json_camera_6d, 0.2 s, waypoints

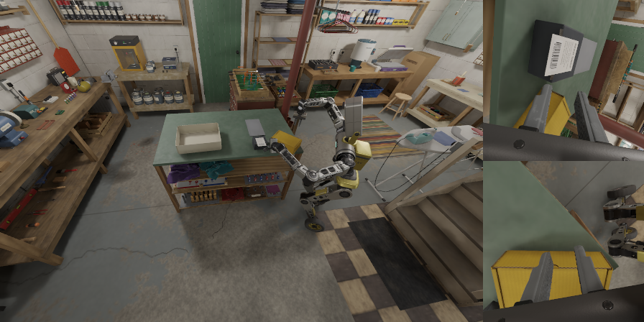R 526 -344 1611, 0 71 71, 92 27 -27, 28. L 227 -144 1422, -22 -25 94, -5 -96 -27, 30. Base. Camera 1925, 3 -70 -72
{"right": {"position": [0.526, -0.344, 1.611], "rotation": [0.380, -0.654, 0.654, 0.925, 0.270, -0.267], "gripper": 0.028}, "left": {"position": [0.227, -0.144, 1.422], "rotation": [-0.974, 0.105, -0.200, -0.049, -0.963, -0.267], "gripper": 0.030}, "base": [0.000, 0.000, 0.000]}

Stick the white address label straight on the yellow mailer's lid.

{"right": {"position": [0.526, -0.344, 1.611], "rotation": [0.380, -0.654, 0.654, 0.925, 0.270, -0.267], "gripper": 0.028}, "left": {"position": [0.207, -0.145, 1.420], "rotation": [-0.969, 0.155, -0.194, -0.079, -0.934, -0.348], "gripper": 0.030}, "base": [0.000, 0.000, 0.000]}
